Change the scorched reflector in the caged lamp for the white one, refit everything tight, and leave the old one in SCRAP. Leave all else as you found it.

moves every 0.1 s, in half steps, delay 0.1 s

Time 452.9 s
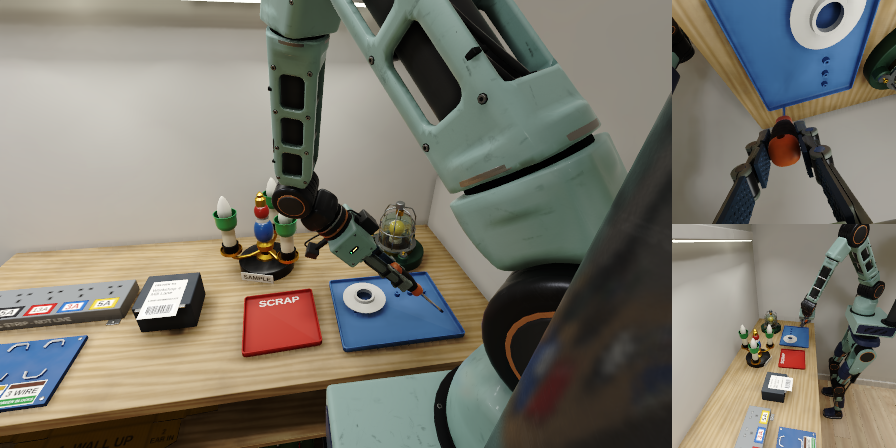C531 R533604376569571513482500598031e497474333

R486548498
R479548497
R473548495
R473550495e467542510
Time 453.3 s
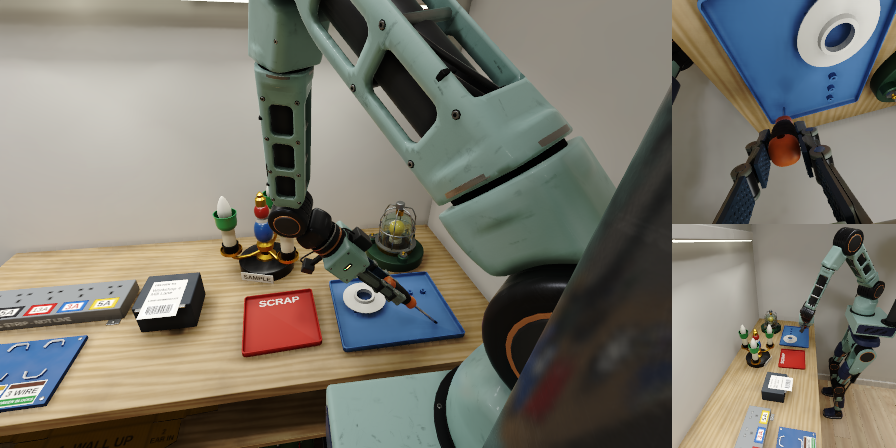C531 R529614375570570513482500598031e490484337

R479552497e471542509
R479552498
R480552496
R483552497
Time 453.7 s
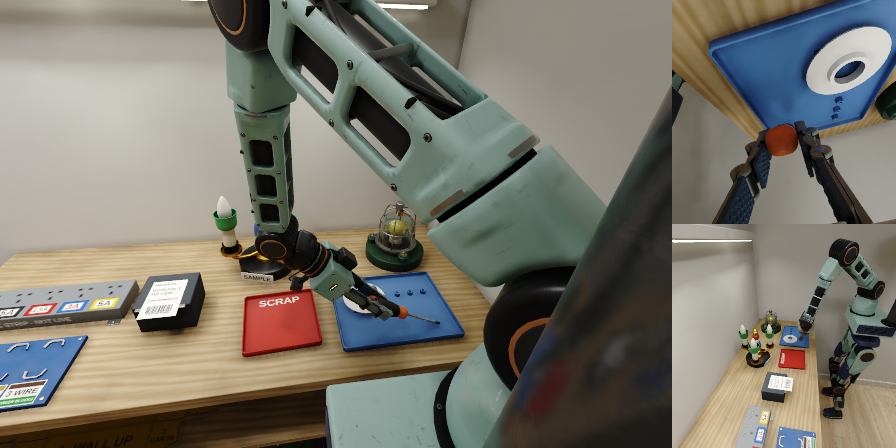C531 R524625374571570513482500598032e483494339

R486552498
R491542500499502503500
R495532498499502503518
R497518499
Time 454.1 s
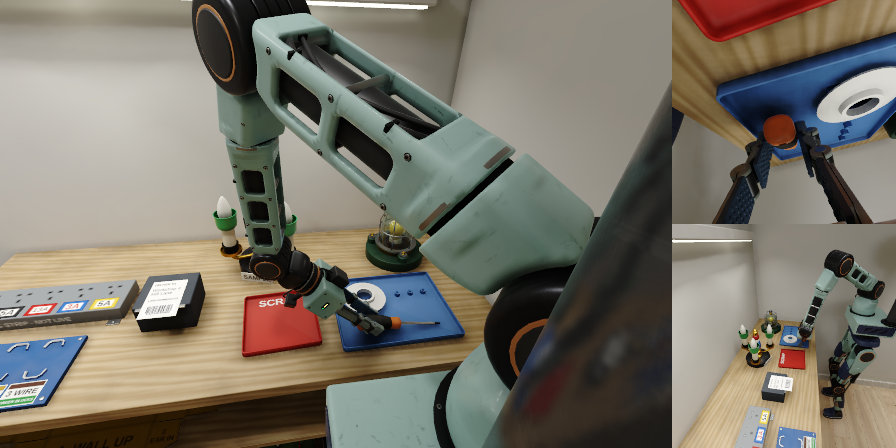C531 R522635374571570512483500599032e480502342

hold
hold
hold
hold
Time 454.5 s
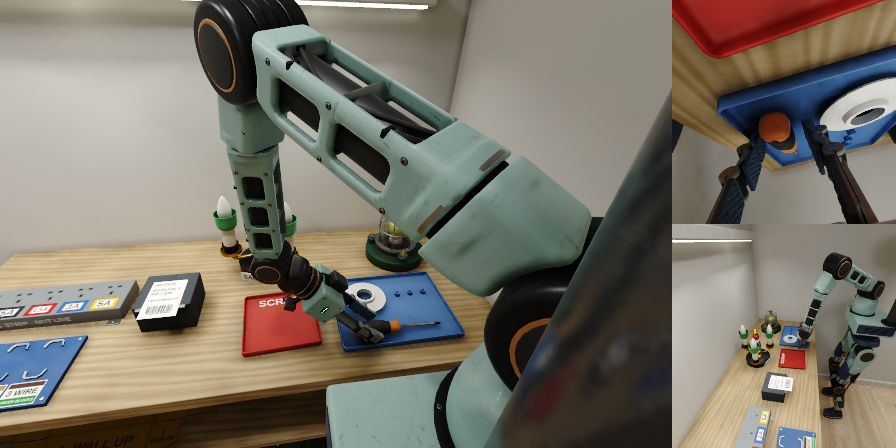C531 R521637373570570512483500599050e480503342

hold
hold
R496488500
R490472498
R482448499
